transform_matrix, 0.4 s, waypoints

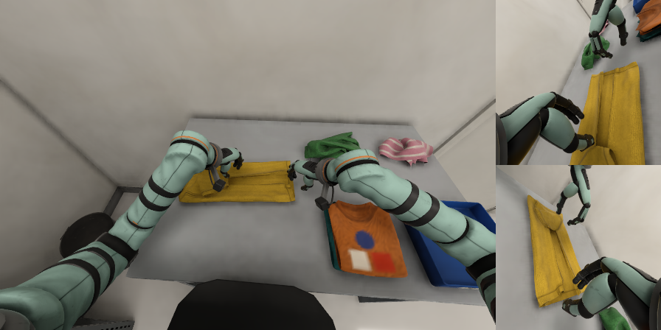R 448 -113 82, 8 0 -100, 75 65 6, 29, tips 13 18 104, 18 60 105, 4 60 105. L 467 83 96, 7 1 -100, -82 57 -5, 29, tips 12 -18 105, 18 -60 105, 4 -60 105. Base. Camera 146 6 548, 61 6 -79, 8 -100 -1
right matrix: -0.652 0.754 0.076 0.448 0.756 0.654 -0.001 -0.113 -0.051 0.057 -0.997 0.082; gripper: 0.029; thumb: 0.013 0.018 0.104; index: 0.018 0.060 0.105; middle: 0.004 0.060 0.105
left matrix: -0.572 -0.817 0.069 0.467 -0.819 0.574 0.010 0.083 -0.048 -0.051 -0.998 0.096; gripper: 0.029; thumb: 0.012 -0.018 0.105; index: 0.018 -0.060 0.105; middle: 0.004 -0.060 0.105
base: 0.000 0.000 0.000

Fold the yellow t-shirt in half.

right matrix: -0.901 0.414 0.129 0.441 0.418 0.908 0.006 -0.112 -0.114 0.059 -0.992 0.078; gripper: 0.030; thumb: 0.013 0.018 0.105; index: 0.017 0.061 0.105
left matrix: -0.859 -0.495 0.128 0.524 -0.498 0.867 0.008 0.004 -0.115 -0.057 -0.992 0.092; gripper: 0.030; thumb: 0.012 -0.019 0.105; index: 0.018 -0.061 0.105; middle: 0.004 -0.061 0.105
